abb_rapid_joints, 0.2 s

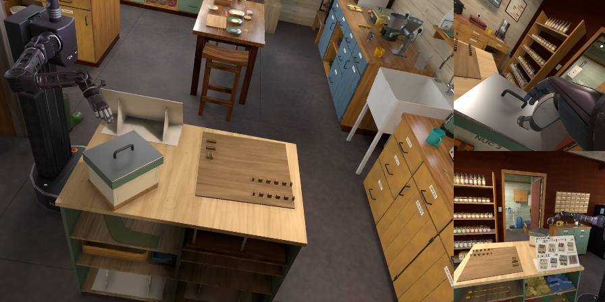R joints 92 81 -83 102 45 -67 68, 533 -462 322, 31 -11 -94, 74 -59 32, 30, tips 12 18 104, 20 61 105, 5 60 105, -8 34 56, -18 33 50. Torso joints 761. Base. Camera 1122 -1622 1327, -3 76 -65, 97 19 17
MoveAbsJ [92.2,80.5,-83.2,102.2,45.2,-67.2,68.2], vmax, fine, tool0;
g_MoveTo 29.8;
Set_thumb [12.1,18.1,104.4];
Set_index [19.6,60.6,105.1];
Set_middle [5.1,60.2,105.0];
Set_ring [-8.4,33.7,55.6];
Set_little [-17.7,33.2,50.0];
Set_torso [760.6];
Set_base [0.0,0.0,0.0];

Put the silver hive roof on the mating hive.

Stop;
